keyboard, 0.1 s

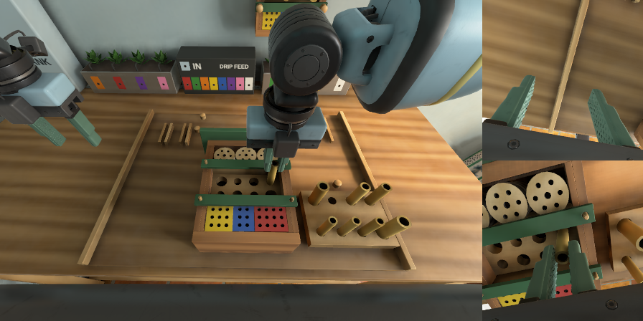R 64 304 220, 0 100 0, 100 0 -1, 15. L -319 272 258, 1 100 1, 100 -1 -1, 61. Base. Head 0 53. Camera 437, 0 80 60, 100 0 0

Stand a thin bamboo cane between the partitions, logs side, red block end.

R> f8 x15
